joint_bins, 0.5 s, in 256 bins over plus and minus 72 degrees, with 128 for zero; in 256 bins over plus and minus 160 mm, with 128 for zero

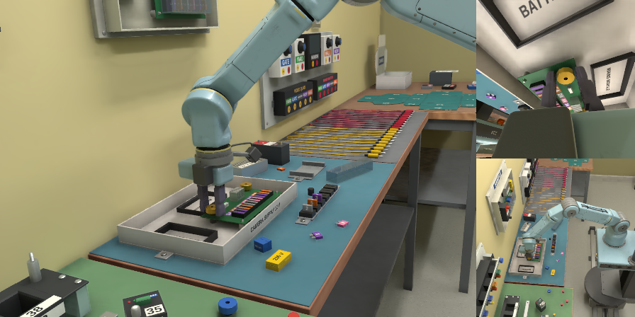R joints -18 56 1 79 -15 53 -73, 641 202 32, 0 0 -100, 98 -19 0, 29. Torso joints 521. Base. Camera 230 855 342, 47 -84 -27, -88 -47 -6

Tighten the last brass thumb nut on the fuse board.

142 130 150 127 102 132 53 69 128 128 128 128
